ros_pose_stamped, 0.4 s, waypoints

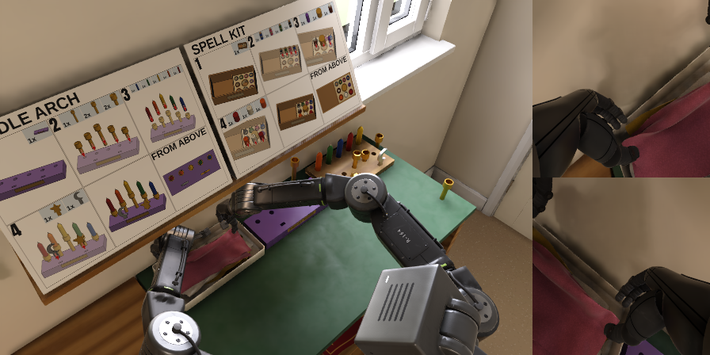R 688 -102 84, -7 0 -100, 100 -1 -7, 33, tips 12 17 104, 18 62 105, 3 62 105, -11 62 102, -23 64 92. L 700 75 84, -7 0 -100, -100 1 7, 34, tips 13 -16 105, 18 -62 105, 3 -62 105, -10 -63 102, -23 -64 92. Base. Camera 28 327 1091, 52 -46 -72, -66 -75 0
right_pose: {position: {x: 0.6878, y: -0.1024, z: 0.0838}, orientation: {x: -0.711, y: -0.703, z: 0.025, w: 0.024}}
right_gripper: {position: 0.0325}
right_thumb: {thumb_x: 0.0122, thumb_y: 0.0167, thumb_z: 0.1041}
right_index: {index_x: 0.0176, index_y: 0.0618, index_z: 0.1049}
right_middle: {middle_x: 0.0030, middle_y: 0.0620, middle_z: 0.1052}
right_ring: {ring_x: -0.0109, ring_y: 0.0623, ring_z: 0.1023}
right_little: {little_x: -0.0233, little_y: 0.0644, little_z: 0.0921}
left_pose: {position: {x: 0.7004, y: 0.0751, z: 0.0840}, orientation: {x: 0.704, y: -0.710, z: -0.025, w: 0.025}}
left_gripper: {position: 0.0336}
left_thumb: {thumb_x: 0.0126, thumb_y: -0.0161, thumb_z: 0.1046}
left_index: {index_x: 0.0179, index_y: -0.0624, index_z: 0.1051}
left_middle: {middle_x: 0.0035, middle_y: -0.0622, middle_z: 0.1052}
left_ring: {ring_x: -0.0105, ring_y: -0.0627, ring_z: 0.1018}
left_little: {little_x: -0.0228, little_y: -0.0642, little_z: 0.0921}
base: {forward: 0.0000, left: 0.0000, turn_left: 0.000}

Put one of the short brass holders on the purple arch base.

right_pose: {position: {x: 0.6271, y: -0.1021, z: 0.1142}, orientation: {x: -0.712, y: -0.702, z: -0.002, w: -0.004}}
right_gripper: {position: 0.0385}
right_thumb: {thumb_x: 0.0122, thumb_y: 0.0137, thumb_z: 0.1041}
right_index: {index_x: 0.0176, index_y: 0.0648, index_z: 0.1049}
right_middle: {middle_x: 0.0030, middle_y: 0.0650, middle_z: 0.1052}
right_ring: {ring_x: -0.0109, ring_y: 0.0653, ring_z: 0.1023}
right_little: {little_x: -0.0233, little_y: 0.0655, little_z: 0.0921}
left_pose: {position: {x: 0.6398, y: 0.0759, z: 0.1143}, orientation: {x: 0.704, y: -0.710, z: 0.003, w: -0.004}}
left_gripper: {position: 0.0377}
left_thumb: {thumb_x: 0.0126, thumb_y: -0.0141, thumb_z: 0.1046}
left_index: {index_x: 0.0179, index_y: -0.0644, index_z: 0.1051}
left_middle: {middle_x: 0.0034, middle_y: -0.0645, middle_z: 0.1053}
left_ring: {ring_x: -0.0104, ring_y: -0.0639, ring_z: 0.1018}
left_little: {little_x: -0.0228, little_y: -0.0672, little_z: 0.0921}
base: {forward: 0.0000, left: 0.0001, turn_left: 0.000}
